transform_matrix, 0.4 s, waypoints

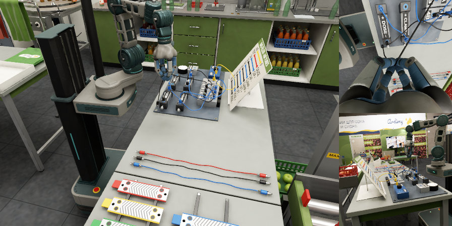R 383 -30 1057, 7 -12 -99, 56 -81 14, 0, tips 0 -10 158, 10 0 160, 0 9 160, -11 0 160. Base. Camera 572 -1043 1584, -14 80 -59, 99 17 -1
matrix: 0.824 0.562 0.072 0.383 0.567 -0.815 -0.122 -0.030 -0.010 0.142 -0.990 1.057; gripper: 0.000; thumb: 0.000 -0.010 0.158; index: 0.010 0.000 0.160; middle: 0.000 0.009 0.160; ring: -0.011 0.000 0.160
base: 0.000 0.000 0.000

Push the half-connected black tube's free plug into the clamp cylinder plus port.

matrix: 0.805 0.591 0.052 0.385 0.591 -0.792 -0.153 -0.041 -0.049 0.154 -0.987 1.054; thumb: 0.000 0.001 0.152; index: -0.011 0.000 0.148; middle: 0.000 -0.011 0.147; ring: 0.011 0.000 0.148
